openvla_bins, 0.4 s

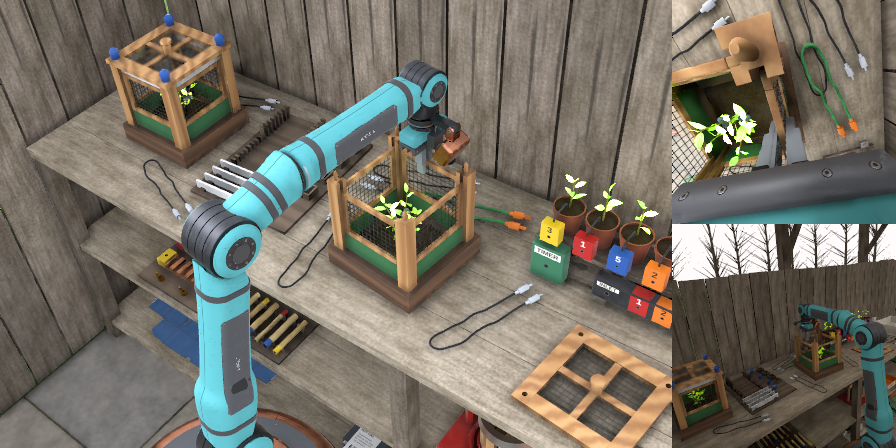R 201 -132 1925, 9 72 69, 71 -53 47, 7. Base. Camera 2298, -9 -72 -69

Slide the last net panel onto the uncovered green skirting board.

128 128 128 127 128 127 44 128 128 128
